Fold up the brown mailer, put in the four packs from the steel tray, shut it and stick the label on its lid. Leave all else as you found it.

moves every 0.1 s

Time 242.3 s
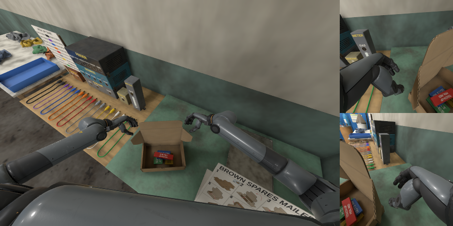C553 R527655342450585482468501595039t516519623i526575625m506575624r485575621e605601251 L446655335552585488481498402039t516481624i526426624m506425625r485425621e379582242

hold
hold
hold
R496501488500500505500t501498500i500502500m500501500r500502500 L505501488501500496500t500502500i500498500m500498500r500498500
R492502476500500509500t501496500i500503500m500503500r500503500 L511502477501500491500t500503500r500497500
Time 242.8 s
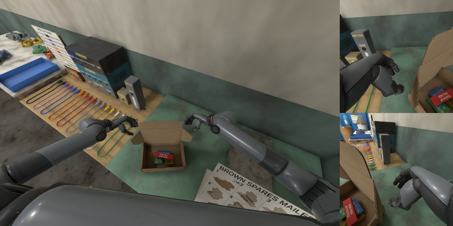C553 R526655340448583482468500595040t516519623i526575625m506575624r485575621e605601249 L447656333554584489481499402040t516481624i526425625m506425625r485425621e379581240

R487502472498500513500t500495500i500504500m500504500r500504500 L516503474499501487500t501505500i500496500m500496500r500495500
R482501476495500516500r500503500 L521502479497501484500
R477502484494500516500r500502500 L525502488497500484500i500497500
R473503491495500514500t501502500i500497500m500497500r500498500 L527502494497500486500t501498500i500502500m500502500r500503500
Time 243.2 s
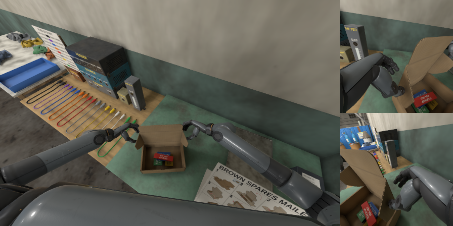C553 R518655331431569478468499595049t515514623i526579625m506579624r485579621e605603244 L456656325570570487480501402049t516486624i526421625m506421625r484420621e378581240

R473502495497500509500t502507500i500497500m500499500 L526501499498500490500t501493500e509518502
R475501497498500505500t502514499i500494499m500497500r500495500 L524500501499500494500t502486498i500506499m500503499r501506500
R480500499t502511500m500499500 L519500502499500498500t502486498i500505499m500502499
R486500503t502505500i500498500m500498500r500496500 L514501503t502496500i500501500m500500499
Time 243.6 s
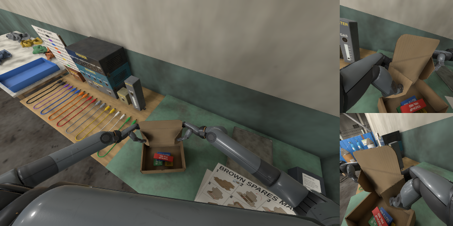C553 R508656329425562475467499595035t516523623i526573624m506576624r485575621e601607245 L466657325577562485480501402035t516476622i526426624m506424624r485426621e381586242

R490501504t502503500i500498500m500498500r500495500 L510500505t501498500i500501500m500502500r500504500
R492501504t501504499i500497500m500497500 L508500505t501498500i500503500m500503500
R494500503t501506499i500496500m500497500r500497500 L506500503t501495499
R496500502t501507499i500496500m500497500r500498500 L504500503t501494499i500504500m500503500r500502500
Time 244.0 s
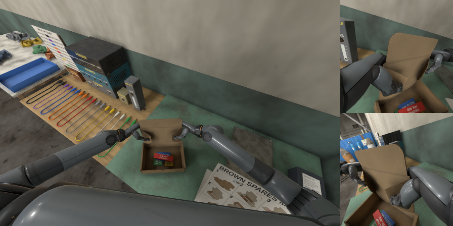C553 R505656330425562475468499595030t516526622i526571624m506573624r485570621e598608246 L469657326577562485480500402031t516475622i526428624m506427624r485430621e382588244

R497500502t501507499i500496500m500497500r500498500 L503500502t501493499i500504500
R497500502t501508498i500495499m500496499r500497500 L503500502t501492499i500504500m500503500r500502500
R498499502t501508498i500494499m500496499r500497500 Lt502492499i500505499m500503500r500503500
Rt501508498i500494499m500496499r500497500 L501500501t502492499i500506499m500504500
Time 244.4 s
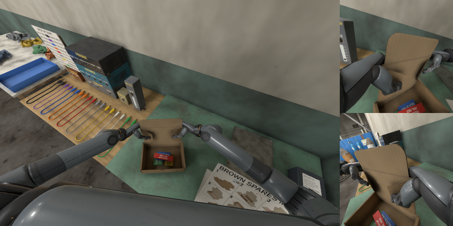C553 R504656331425562475468499595020t516531621i525566624m506569623r486567621e597608247 L470657327577562485480501402022t516470622i525432624m506430624r486432621e383589245

Rt501508499 Lt502492498i500506499m500504500r500503500
R500500500t501508499i500495499m500497500r500498500 Lt501491498i500506499m500504499r500503500
R499500500t501504499r500498500 Lt500495499m500503500r500503500
Rt501503499i500496499m500498500r500497500 Lr500503500
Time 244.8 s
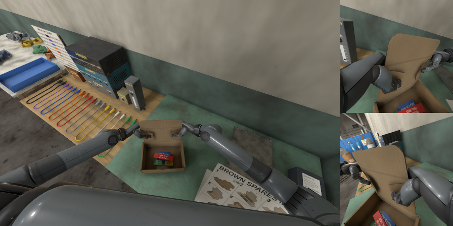C553 R503656331425562475468499595011t517536621i525563623m506565623r486564621e597609247 L471657327577562485480501402012t517464621i525436623m506435623r486436621e383589245

Rt501503499i500496499m500498500r500497500 Lt500497499i500505499m500502500
Lt500496499r500502500
Rt500504499
Rt500505499m500499500 Lm500501500
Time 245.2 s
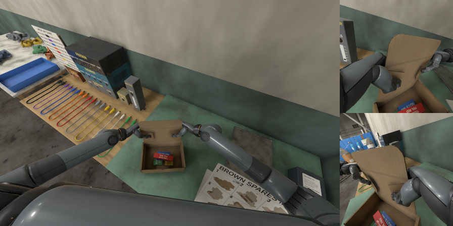C553 R503656331425562475468499595011t517536621i525562623m506564623r486561621e597609247 L471657327577562485480501402010t516463621i525437623m506436623r486438621e383589245

Lt501496499i500504499m500501500r500501500
Ri500496499r500499500 Li500505499m500501500
Rt501505499m500499500 Lm500501500r500501500
Ri500495499r500499500 Lt500496499m500501500r500501500
Rt501506499r500499500 Li500505499
Rm500499500 Lm500501500r500501500
Ri500495499r500499500 Lt500495499i500506499
Rt501507498i500494499m500499500r500499500 Lm500501500
Rm500499500r500498500 Lt501492498i500507498m500502500r500501500
Rm500499500 Lt501489496i499509497m500502499
Ri500494498m500499500 Lt501485495i499511497m500503499
R501500499t500507498 Lt502483493i499513495m500503498
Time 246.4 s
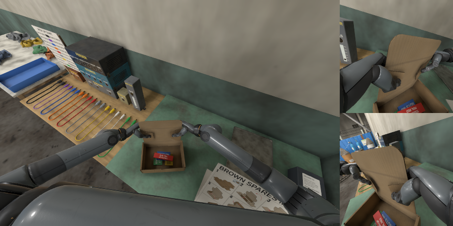C553 R503656331425562475468499595008t516536622i525561624m506560623r486558621e597609247 L470656327577562485481500402006t516462622i525438624m506440623r486441621e383589245

R502500498t500505499i500496499 Lt502481492i499514495m500504499
R504500498t500501500i500498500
R504500498t500499500i500499500m500501500r500501500 Lt502480492i499515495m500505499r500502500
R505501497t500498500i500500499m500502500r500502500 L500500501i499516494m500505498
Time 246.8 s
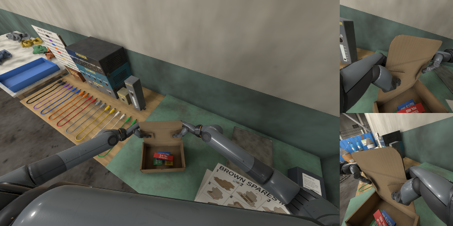C553 R504656330425562475468499595011t516535623i525564625m506561623r486558621e598608247 L471656327577562485481501402006t516462622i525439624m506441623r486442621e383589245

R506501497t500501500i500498499m500499500r500499500e506496498 Lt503479491m500506498
R508500497t500501500i500498500m500500499r500501500e508495498 L500502501
R509500497t500499499i500499499m500502499r500503500 L500504500
R511500497t500490500i501506499m500509500r499508500
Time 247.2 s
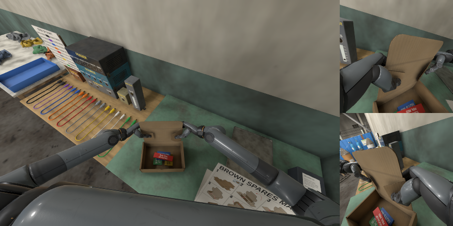C553 R508656329425562475468499595017t516533623i525568625m506564623r486561621e600607246 L471657328577562485481501402005t516462622i525439624m506441623r487443621e383589245

R513500498t500494500i500499499m500504501
R521500500501501498500t501490500i500503499m500507501r499509500
R528497502503503496500t501492500i500502500m500504501
R529485503508509493500t501488500i501509499m500509500r499510500
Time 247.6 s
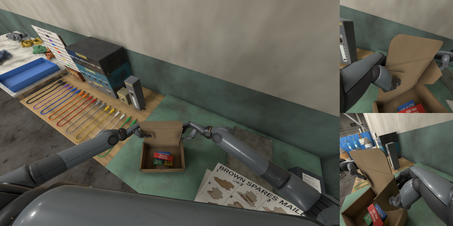C553 R518655330427566481472497596035t517521623i526572624m506572624r485571621e605603242 L471656328577562485481501402005t516461622i525439624m506441623r487443621e383589245

R525472502512515491500t500497500i500503500m500502500r500504500e498508455
R511459502512516487500t500496500i501506500m500506500r499507500e474525451 L499503499
R498452503508515482500t500500501i500500501m500501500r500502500e462530470
R484451505506513477500e459528496
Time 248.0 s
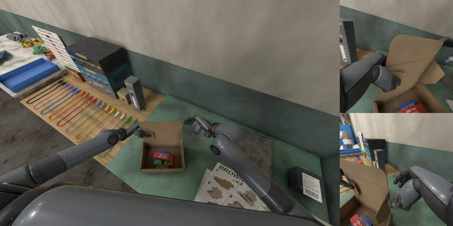C553 R522637332443582507491486599045t517516624i526578625m506577624r485577621e598611227 L470656328577562485481501402005t516461622i525439624m506441623r487443621e383589246

R471455505506511475500t500502500i500499500r500499500
R458465503507509476500i500499500r500497500
R447478500507507477500t500508499i500496500m500498500r500495500
R443492498507505478500t500503500i500497500m500497500r500497500 Lt501479491i499516494r500501500
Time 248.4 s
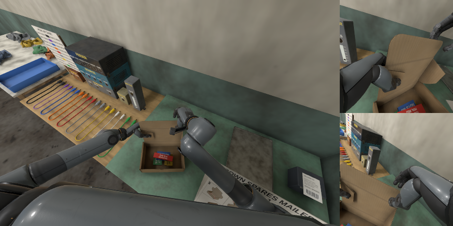C553 R504626332476595521497478598038t517521623i526575625m506576624r485573621e578620237 L471657328577562485481501402005t516461622i525439624m506441623r487443621e383589245

R445504497506503480500t500504500i500495500m500495500r500496500e460504535
R455511497505501485500t500502500i500495500m500495500r500497500e474499530
R468513498504500490500m500495500e488496526
R483510499502500494500t500506499i500497499m500499500e496496517
